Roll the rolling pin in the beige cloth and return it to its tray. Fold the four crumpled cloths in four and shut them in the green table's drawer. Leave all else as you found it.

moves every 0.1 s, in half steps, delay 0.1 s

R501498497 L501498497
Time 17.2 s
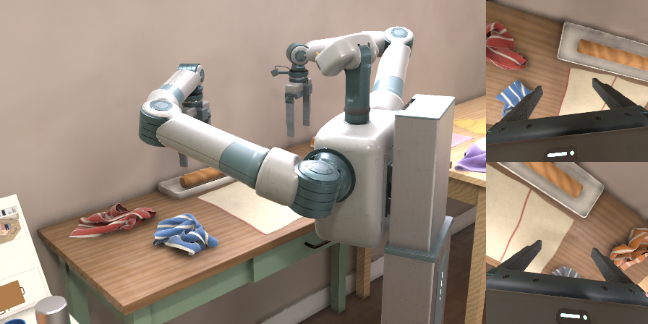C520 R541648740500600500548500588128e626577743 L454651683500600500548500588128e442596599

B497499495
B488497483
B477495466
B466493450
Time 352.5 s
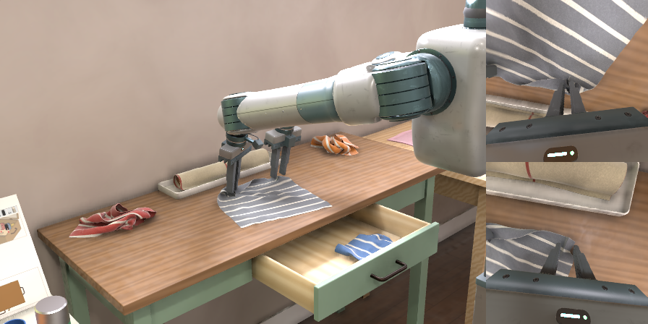C520 R520682720487598516577499564032e609588693 L481682690487598516448507415029e495591597

R501480497 L497480505
R501470497 L501470502
R501456497 L501456497
R501440497500500500504 L501442497501500502505
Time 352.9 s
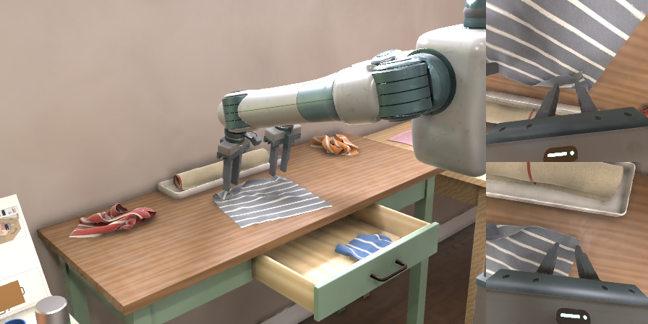C520 R520679720487598516578499563041e609586693 L480679691487598516448507415041e495590598

R503428497 L501426497
R504432499 L501432497
R503454497 L501454497
R501478497
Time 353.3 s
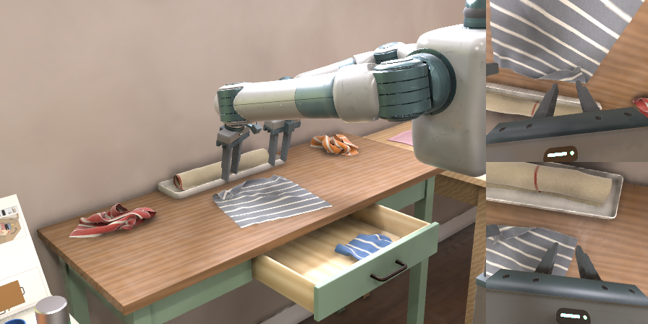C520 R520669720487598516578499563045e611581696 L480669691486598516448507415046e493585596

hold
hold
hold
R508496493500492500500e500496500 L501496489499494498500
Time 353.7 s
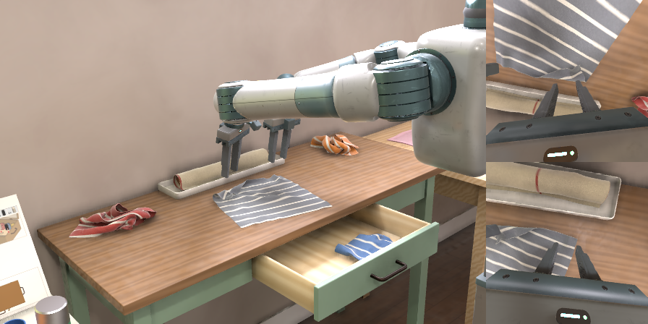C520 R520668720487598516578499563045e611580696 L479668691487598516448507415046e492584596

R517494488499484498503 L498494482499488496500
R526494483499470496500 L494492470499478496500
R534494476498462494500 L494492462498472494503e487494487
R537492473498456492500 L492492456498468494500
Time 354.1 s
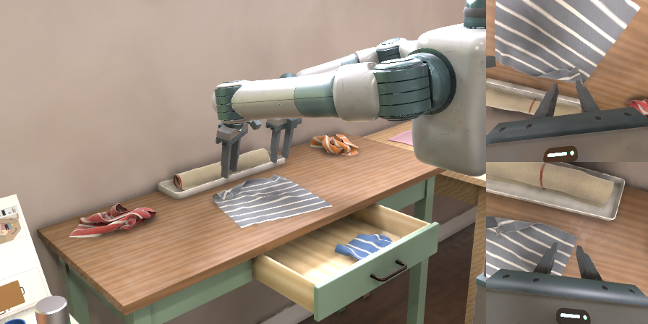C520 R523667719487598515571499571048e613578697 L479667689487598515455507411047e491583595

R541492470498454492500 L489492455498466492500
R541490470498452492500 L491490454498464492500
R541492470498452492500 L489490453496464493500
R539490472498452492503 L491490454496464493500
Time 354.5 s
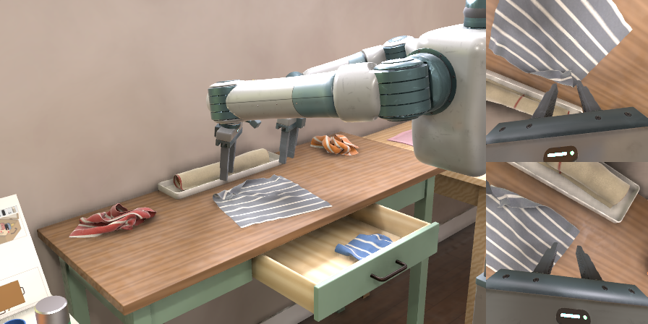C520 R529666714488599510550497586048e619577701 L477666682489599511473508404049e487582591

R541492472499452492500e518490511 L489492453496466493503
R541492472499452492500 L491492454498466492500
R541492470498452492500 L491492453498466492500
R541492472498452492500 L491490454498464492500
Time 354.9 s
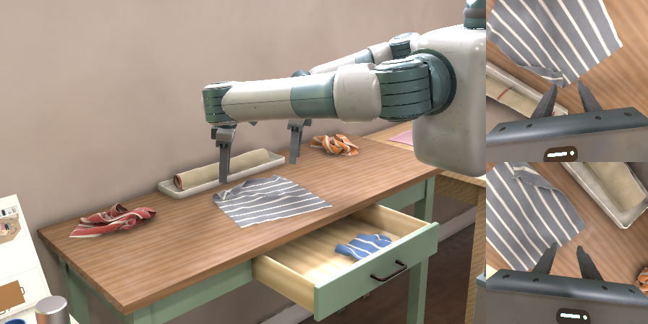C520 R535665710490599507525496597051e624575703 L475665675491599507492506400052e484582586

R541492472497452490500 L491492454498464492500
R543492471497452490503 L491492454498464492500e486498477
R541490472497454490500 L491492454496466493500e487492481
R541490472498454492500 L491490453496466493503e487494479
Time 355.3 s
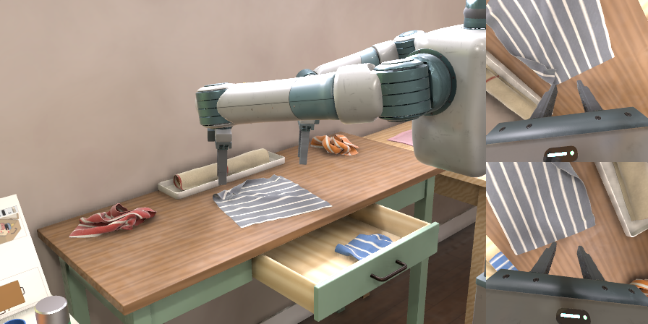C520 R541664706493600503498497600054e628574705 L474664668494600504513505401052e481581581

R541490472498452492500 L491490454496466493500
R544492473498452492500 L491492454498464492500
R542492474498454492500 L492492456498466492500
R536494476498460492500e509490503 L494492462498470492500
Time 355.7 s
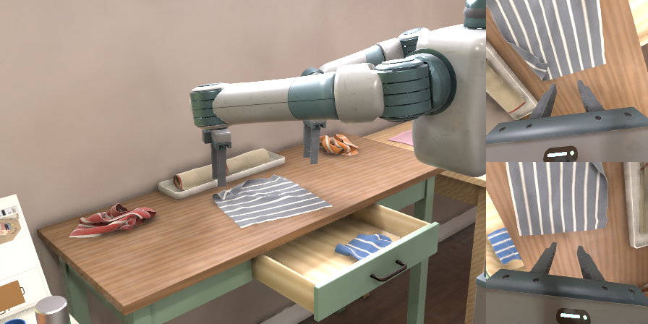C520 R548663702497600501472498596054e632572707 L472663661497600502532502405055e478580576

R528494482498468494500 L494494470498476494500
R517496488 L498496482
R510496492499490498500
R505498496
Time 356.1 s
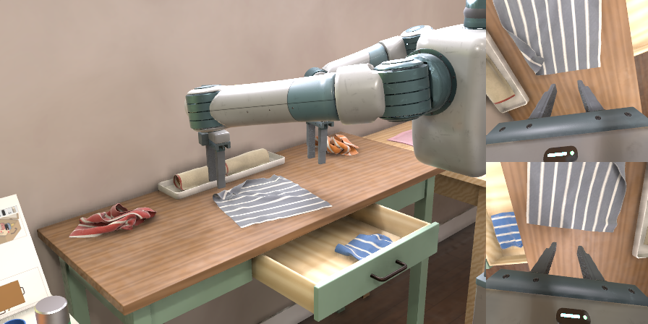C520 R552662699500600500456500590054e634571707 L471662656500600501544500410055e476580571

hold
hold
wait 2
R492506496 L506506506
R480516492 L509516516
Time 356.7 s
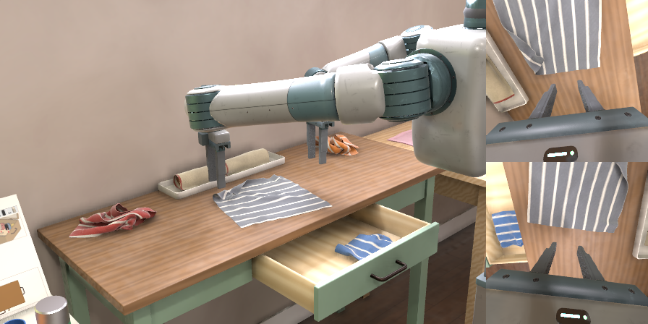C520 R552662699500600500456500590054e634571707 L471662656500600500544500410055e476580571

R462532487 L516532529
R449544485 L519544538
R440552484 L523552545498502501500
R440554484503498501500 L526554546
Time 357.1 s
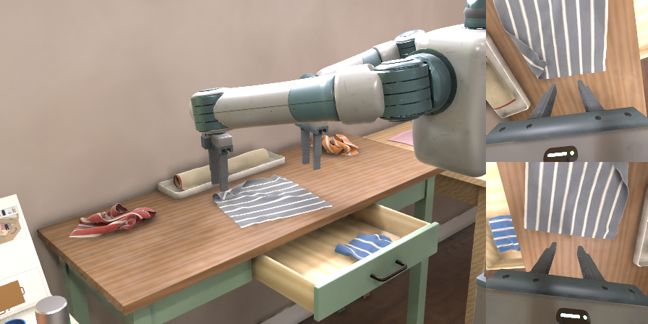C520 R546668697500600499455501590054e629574705 L473668661500600500544500410055e478583575

R449546485 L524544542
R460536486 L519536532
R476520491 L513520519
R487510494
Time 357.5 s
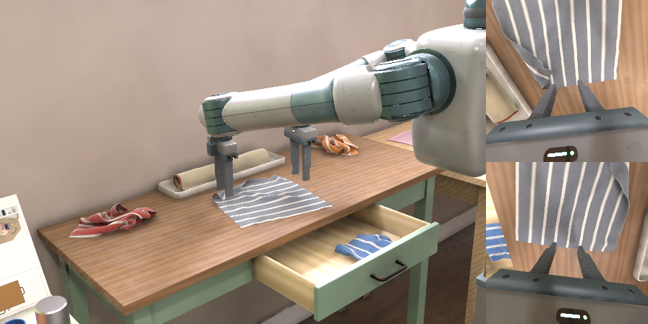C520 R538675695500600500455500589054e619580701 L476675668500600499543499410055e484588584

hold
hold
hold
R504504499 L501504497
R504510499 L501512497
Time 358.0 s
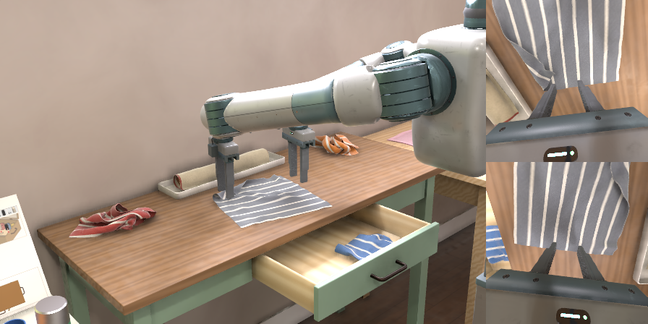C520 R536676695500600500455500589054e618581699 L477676668500600500543500410055e485589585

R506522498 L501522496
R506530498 L501532496
R505538496e488522489 L500536494e513518506
R505538496 L500538494502502499500e511516509
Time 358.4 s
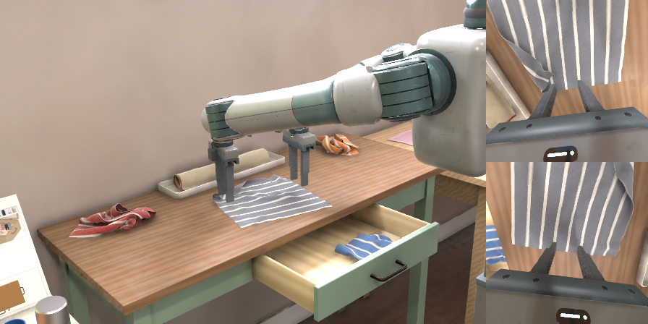C520 R537680695500600500455500589054e618583699 L477680668500600500543500410055e486591586

R503532497500500500500 L500532494e511516509
R503524497 L501526496
R503514497
hold
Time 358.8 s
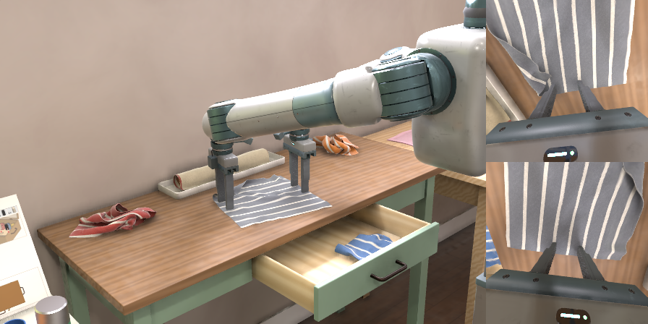C520 R537685695500600500455500589054e617585698 L476686667501600500542500409055e487593586

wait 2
R502498499
hold
R502500499 L504500499
R501502497 L504502499
R501506497 L504506499
